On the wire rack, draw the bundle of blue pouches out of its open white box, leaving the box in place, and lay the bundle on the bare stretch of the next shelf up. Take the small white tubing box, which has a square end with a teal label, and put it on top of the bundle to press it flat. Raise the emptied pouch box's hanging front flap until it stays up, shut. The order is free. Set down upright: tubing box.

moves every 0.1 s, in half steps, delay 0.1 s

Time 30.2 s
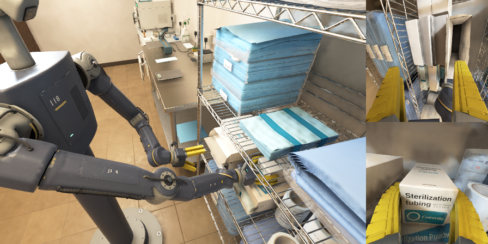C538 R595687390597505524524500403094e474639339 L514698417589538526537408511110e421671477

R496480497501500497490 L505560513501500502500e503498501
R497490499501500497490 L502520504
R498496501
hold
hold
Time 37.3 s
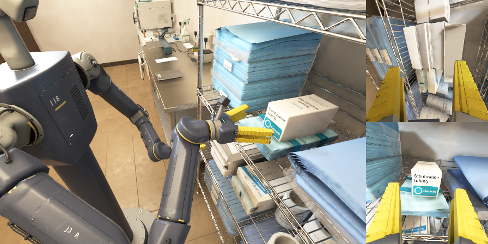C538 R554597368596506526526500403110e475625276 L514692421588539526538408511110e421668482

hold
R498498501
hold
hold
hold
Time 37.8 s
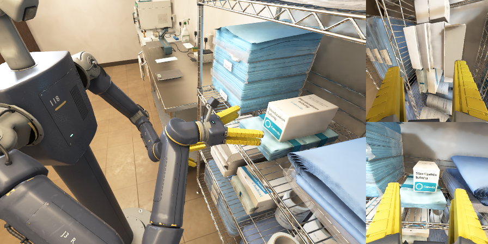C538 R548597366596506526526500403110e473627274 L514692421588539526538408511110e421668482

hold
hold
hold
hold
hold
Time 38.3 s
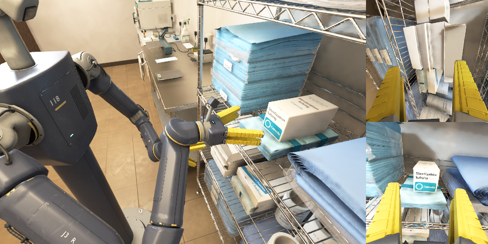C538 R548597366596506526526500403110e473627274 L514692421588539526538408511110e421668482

done
